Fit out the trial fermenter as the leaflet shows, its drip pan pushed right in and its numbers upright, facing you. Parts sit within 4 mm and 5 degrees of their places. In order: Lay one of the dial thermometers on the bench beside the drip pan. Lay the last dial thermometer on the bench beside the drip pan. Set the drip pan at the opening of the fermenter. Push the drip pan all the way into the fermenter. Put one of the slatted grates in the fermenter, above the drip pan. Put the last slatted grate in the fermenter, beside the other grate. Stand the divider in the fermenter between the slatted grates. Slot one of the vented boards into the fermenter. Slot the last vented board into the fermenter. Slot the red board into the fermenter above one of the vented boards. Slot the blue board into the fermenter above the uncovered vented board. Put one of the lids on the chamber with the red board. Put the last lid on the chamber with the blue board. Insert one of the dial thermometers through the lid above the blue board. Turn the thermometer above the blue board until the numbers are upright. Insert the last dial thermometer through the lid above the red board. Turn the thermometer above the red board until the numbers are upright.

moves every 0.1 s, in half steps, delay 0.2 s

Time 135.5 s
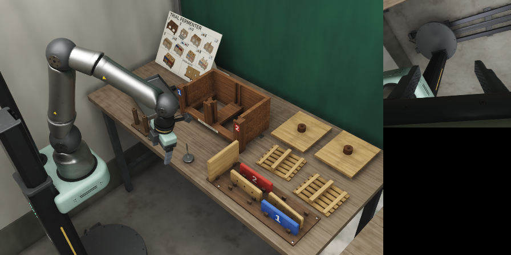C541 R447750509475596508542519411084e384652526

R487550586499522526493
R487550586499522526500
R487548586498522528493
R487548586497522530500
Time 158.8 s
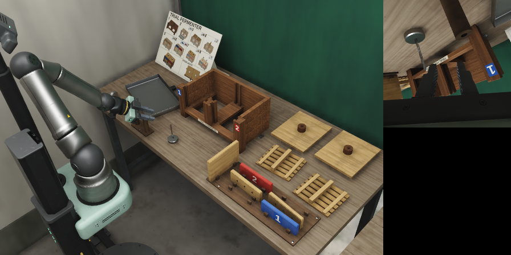C541 R431776592578557526488474596030e337672545

R516518470487500466500
R516522470486500467500e445598539
R513538471487500470500
R511554476488500473500
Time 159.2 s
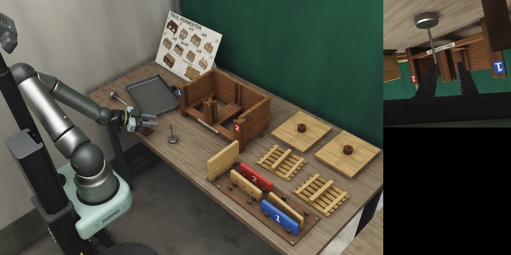C541 R435780585591535522481490598030e323694556

R507560485492500483500
R503554493
R501532498500502500500
hold
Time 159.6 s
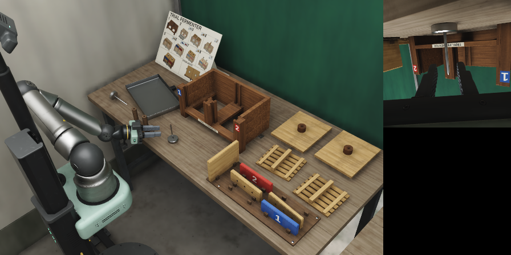C541 R437791580596521520479500598030e317716564

R500502500500500500500
hold
hold
R523504508500506500500e514510517
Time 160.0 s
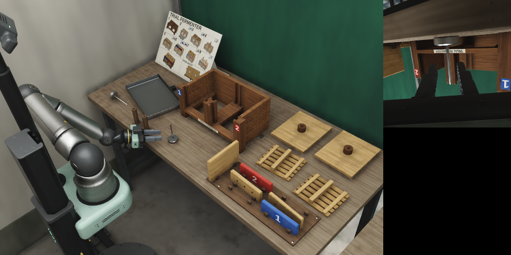C541 R437794580596521520480500598030e317717564

R548510515500512500500e533516539
R557512515e538526542
R551510508e533530535
R538508504e523520526
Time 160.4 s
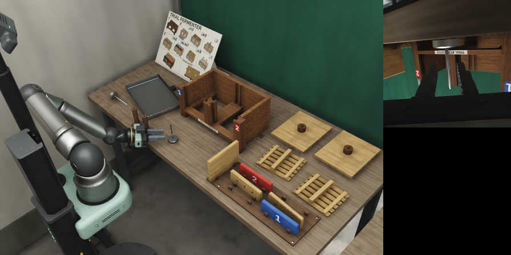C541 R442795582597521515484500599030e321719568

R524506505e517512516
R512502503e507506508
Re504504502
hold
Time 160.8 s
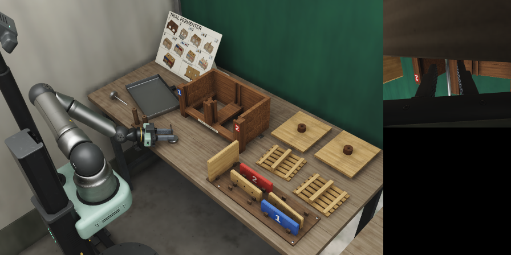C541 R451797584597521514485500599030e327724575

R500500500500500500470
R500500500
hold
hold
